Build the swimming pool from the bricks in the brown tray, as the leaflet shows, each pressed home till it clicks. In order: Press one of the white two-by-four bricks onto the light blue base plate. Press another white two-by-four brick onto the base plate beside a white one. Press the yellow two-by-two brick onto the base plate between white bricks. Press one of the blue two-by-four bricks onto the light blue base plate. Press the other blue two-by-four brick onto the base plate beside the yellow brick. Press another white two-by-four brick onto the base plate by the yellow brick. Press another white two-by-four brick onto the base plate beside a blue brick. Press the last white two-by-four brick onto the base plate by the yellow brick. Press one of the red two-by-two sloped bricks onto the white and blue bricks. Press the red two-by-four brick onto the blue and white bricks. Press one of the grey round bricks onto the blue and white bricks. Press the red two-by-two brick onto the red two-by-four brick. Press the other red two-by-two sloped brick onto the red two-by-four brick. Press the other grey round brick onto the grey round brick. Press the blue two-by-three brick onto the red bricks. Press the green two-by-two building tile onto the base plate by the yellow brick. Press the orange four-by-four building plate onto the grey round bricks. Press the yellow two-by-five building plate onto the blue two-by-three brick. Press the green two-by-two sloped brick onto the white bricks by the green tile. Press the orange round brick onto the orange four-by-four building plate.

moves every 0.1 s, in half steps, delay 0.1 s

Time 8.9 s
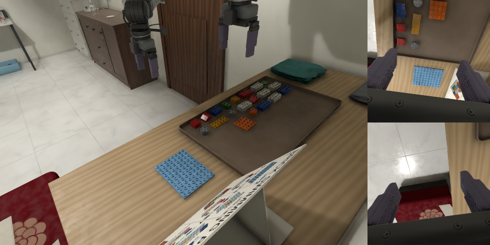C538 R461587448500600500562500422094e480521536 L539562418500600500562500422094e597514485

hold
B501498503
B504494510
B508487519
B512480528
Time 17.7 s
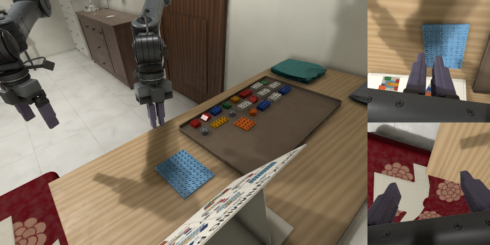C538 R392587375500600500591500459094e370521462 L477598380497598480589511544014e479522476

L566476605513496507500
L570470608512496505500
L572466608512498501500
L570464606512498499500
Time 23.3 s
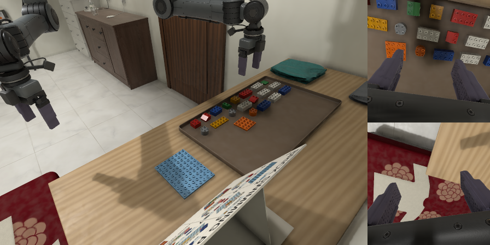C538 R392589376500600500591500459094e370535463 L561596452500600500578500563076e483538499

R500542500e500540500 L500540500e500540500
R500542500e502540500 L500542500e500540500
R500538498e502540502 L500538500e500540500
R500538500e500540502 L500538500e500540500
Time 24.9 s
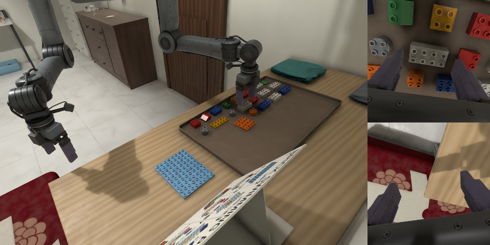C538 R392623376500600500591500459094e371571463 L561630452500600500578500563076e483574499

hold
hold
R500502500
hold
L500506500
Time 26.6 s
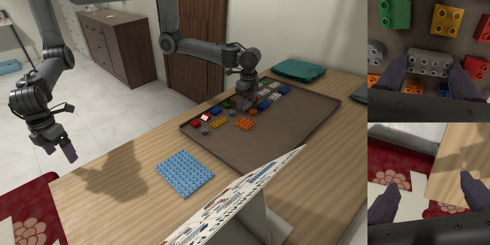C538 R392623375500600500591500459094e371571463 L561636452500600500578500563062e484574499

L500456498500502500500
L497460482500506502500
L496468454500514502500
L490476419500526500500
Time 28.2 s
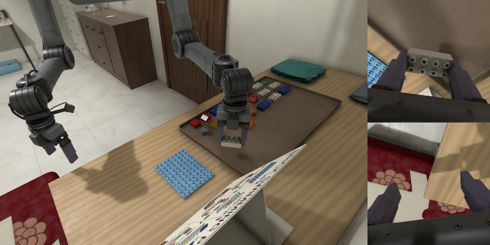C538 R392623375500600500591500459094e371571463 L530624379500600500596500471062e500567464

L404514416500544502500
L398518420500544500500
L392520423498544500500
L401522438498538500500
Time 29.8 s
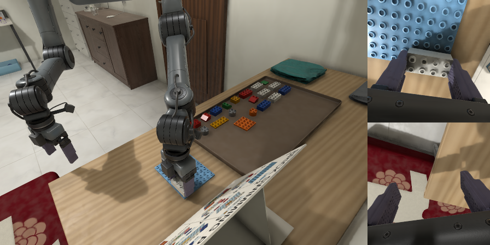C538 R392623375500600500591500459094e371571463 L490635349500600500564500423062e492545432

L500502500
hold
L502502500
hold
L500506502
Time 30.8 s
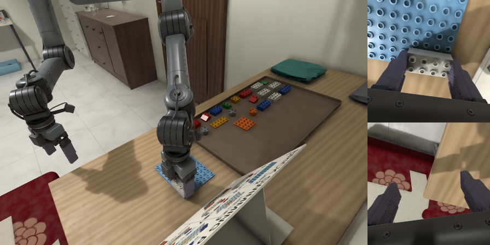C538 R392623375500600500591500459094e371571463 L490637349500600500564500423062e492544432

hold
hold
L500514506500500500500
L500504502500500500511
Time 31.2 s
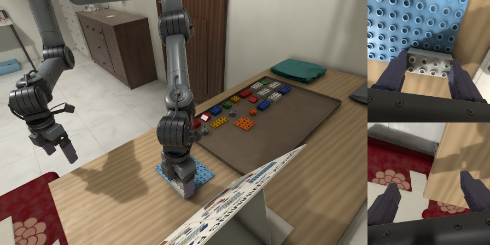C538 R392623375500600500591500459094e371571463 L490637349500600500564500423062e492545432

L500502500
hold
L500500500
L500494498
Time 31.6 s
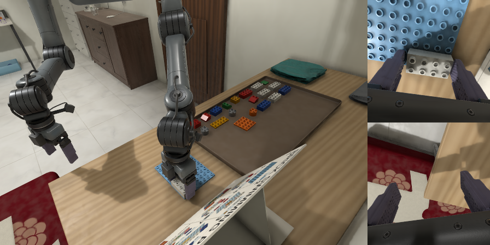C538 R392623375500600500591500459094e371572463 L490637349500600500564500423073e492544431

L500474500
L502454502
L507456509
L517466519500500500471
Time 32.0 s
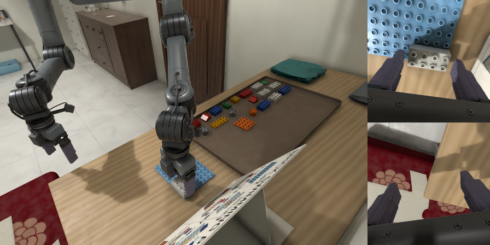C538 R392623375500600500591500459094e371571463 L491631349500600500564500423073e493548435

L539478545
L561488571500498500500
L579496588
L585498595
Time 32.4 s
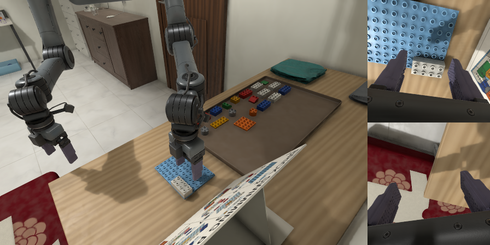C538 R392623375500600500591500459094e371571463 L499625358500600499564500423058e495558447

L587500595
L587502597502498500500
L587502597
L585502595
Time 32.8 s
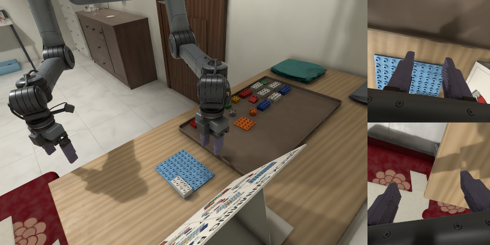C538 R392623375500600500591500459094e371571463 L518625379500600500565500424044e496568465

L585502595
L585502595
L587502597500498500500
L587500597
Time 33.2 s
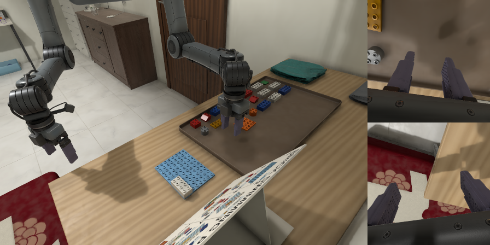C538 R392623375500600500591500459094e371571463 L538625400500600500565500424044e495572476

L585500595
L585500593502498498500
L585500595
L585502597
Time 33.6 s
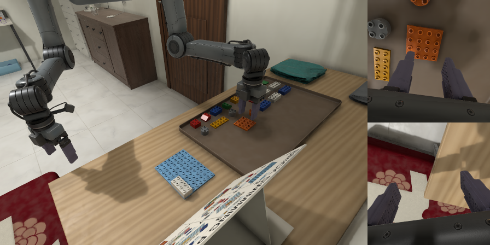C538 R392623375500600500591500459094e371571463 L558625421500600499566500425044e495573481

L585504595
L587504595500498500500
L585504595
L585508593
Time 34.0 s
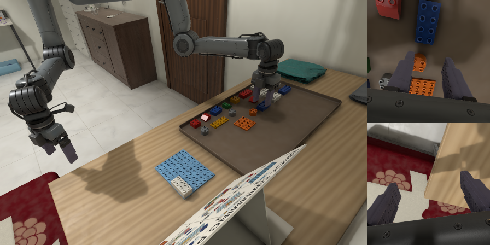C538 R392623375500600500591500459094e371571463 L577626443499600500567500425044e502572483

L579510586
L568512578
L546516552500498498500
L524516526
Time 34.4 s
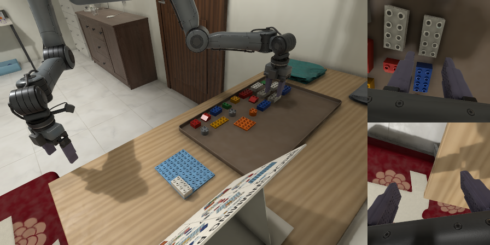C538 R392623376500600500591500459094e371571463 L595628462499600500567500426044e514570488

L507510509
hold
hold
L500510500
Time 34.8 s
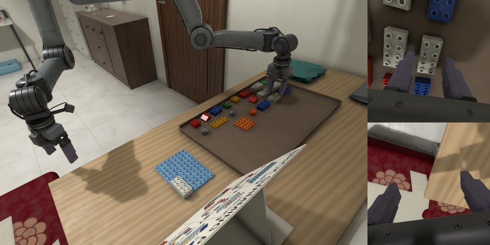C538 R392623375500600500591500459094e371571463 L598631465500600499567500426044e517569491

L500522500502500500500
L500528500
L500528500500500500478
L500520500
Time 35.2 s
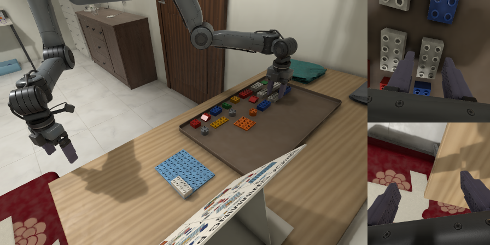C538 R392623375500600500591500459094e371571463 L598635465500600500567500426044e518569494

hold
hold
hold
hold
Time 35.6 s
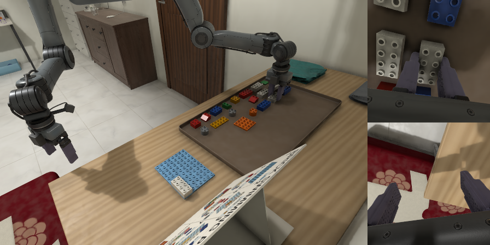C538 R392623375500600500591500459094e371571463 L598637465500600500568500426030e519568495

L498498500
L500488498
L500476498
L500468500
L498464500
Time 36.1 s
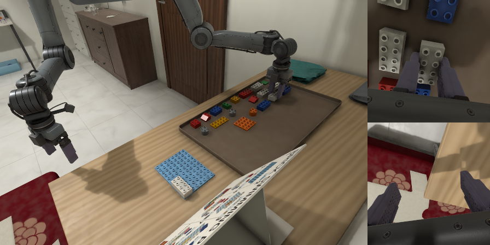C538 R392623375500600500591500459094e371571463 L598633465500600500568500426030e518569493

L495464492500498500500
L488468479500494500500
L468474447500484502500
L450482418500474502500
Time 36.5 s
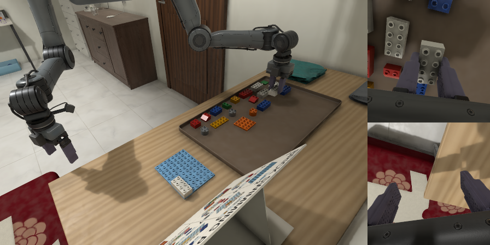C538 R392624376500600500591500459094e371571463 L596626462500600500570500429030e515569488

L436488401500468500500
L428492396500466500500
L422498396500464500500
L422500396500464500500
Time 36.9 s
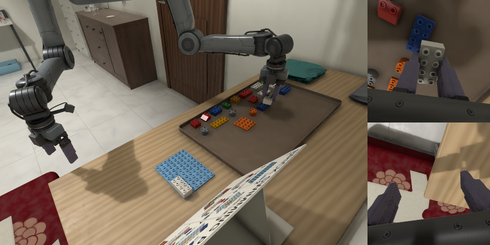C538 R392623375500600500591501459094e371571463 L581623440500600500586500448030e506571482

L420500399500466500500
L417500403500464500500
L413502407498464502500
L411500409498464502500
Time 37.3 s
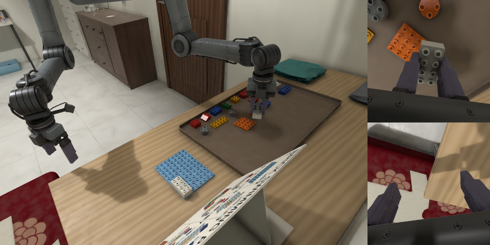C538 R392623375500600500591500459094e371571463 L562623418500600501597500474030e500572481

L409500411500464500500
L408502415500466500500
L406500418498466500500
L402500418498464500500
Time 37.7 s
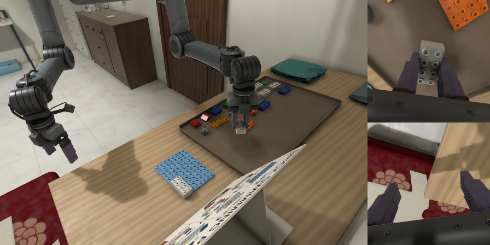C538 R392623375500600500591500459094e371571463 L541623398500600501600500501030e497572477

L398502422500464502500
L398502424500464502500
L395504428500464500500
L391506431498466500500
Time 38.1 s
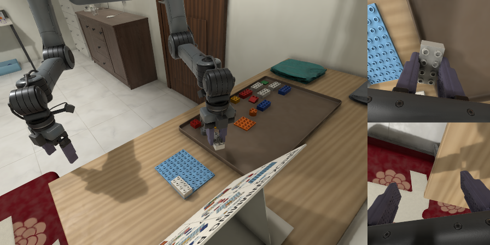C538 R392623375500600500591500459094e371571463 L518624381500600501596500529030e495570470

L387506433498466500500
L387506437500466502500
L394508442500468502500
L407510453498472500500
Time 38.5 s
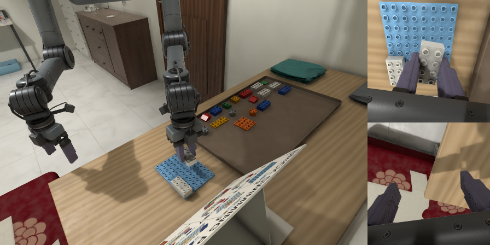C538 R392623375500600500591500459094e371571463 L492626367500600501585500553030e489566459

L436512469498480500500
L467514485500490500500
L488510495500496500500
L498508498
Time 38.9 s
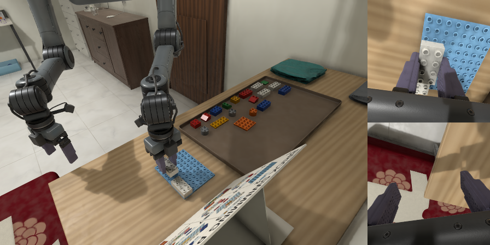C538 R392623375500600500591500459094e371571463 L480628362500600500577500564030e483561451

hold
hold
hold
hold
L500510502
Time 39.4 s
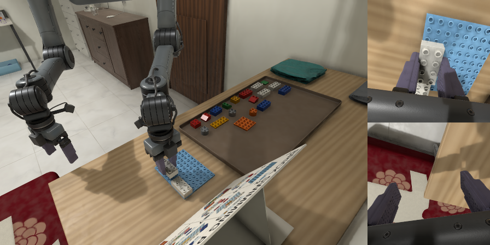C538 R392623375500600500591500459094e371571463 L480629361500600500577500564030e483561451

L498520504
L498528504
L500532500
L502522498
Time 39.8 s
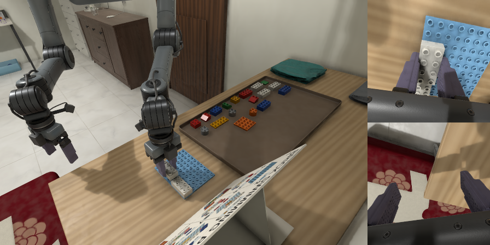C538 R392623375500600500591500459094e371571463 L480633362500600500577500564030e483561451

L500508498
hold
L500502502
hold
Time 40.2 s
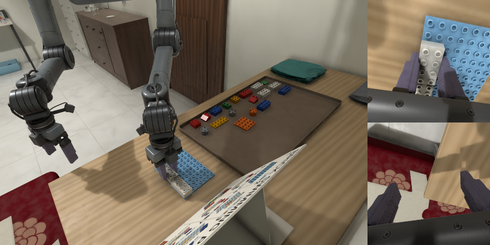C538 R392623375500600500591500459094e371571463 L480636362500600500577500564030e482560450

L502504500
L502504502
L502508504
L502514506
L501522510
L501528512
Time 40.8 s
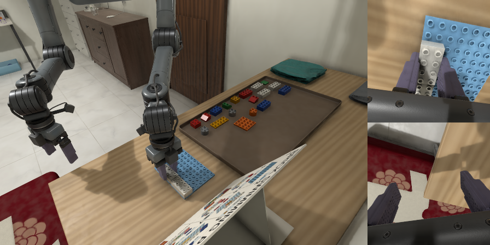C538 R392623375500600500591500459094e371571463 L480636362500600500577500564030e482560450

L501530514
L501526514
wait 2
L499514508
L500502502502502500511
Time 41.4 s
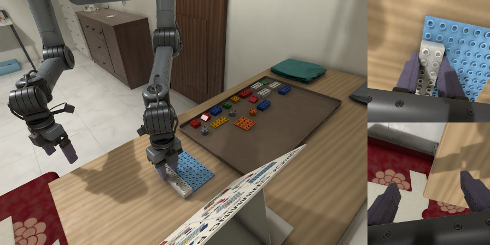C538 R392623375500600500591500459094e371571463 L480637362500600499577500564030e482561450

L500500500
hold
hold
hold
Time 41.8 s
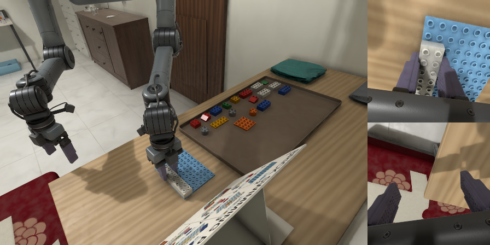C538 R392623375500600500591500459094e371572463 L480637362500600500577500563030e482560449

hold
L500498500
L500488500
L500478500
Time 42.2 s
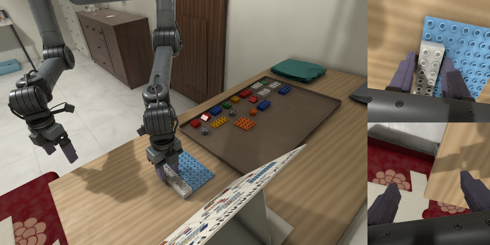C538 R392623375500600500591500459094e371571463 L480637362500600500577500563041e482560449

L500472500
L500468502500498500500
L505470508500496500500
L514476521500492500507
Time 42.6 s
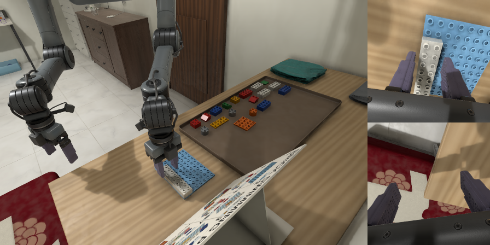C538 R392623375500600500591500459094e371571463 L480631362500600500577500564041e483561451

L532484549500480500500
L552488574500468500500
L565492593500460500500
L570494602502456500500
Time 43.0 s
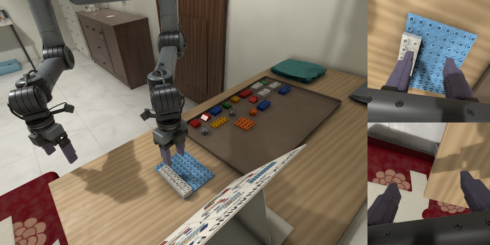C538 R392623375500600500591500459094e371571463 L487626372500600500567500574048e486567462

L572496606502454500500
L572498604500454500500
L572502604500454500500
L572502604502454500500
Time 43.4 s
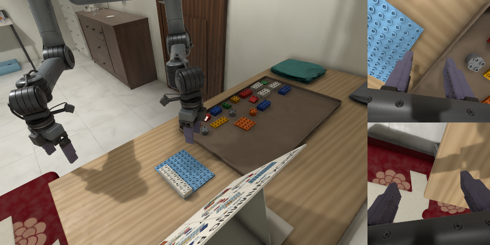C538 R392623375500600500591500459094e371571463 L503625394499600499538501593048e492573483

L572500604502454498500
L572500604502456498500
L570502604502456500500
L570504602500456500500
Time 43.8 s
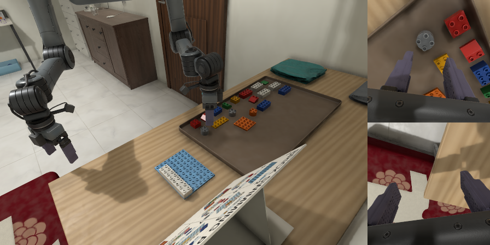C538 R392623375500600500591500459094e371571463 L520625417500600500503500600048e494574501

L570504602500456500500
L570504604502456500500
L572506602502454498500
L570508602502456498500
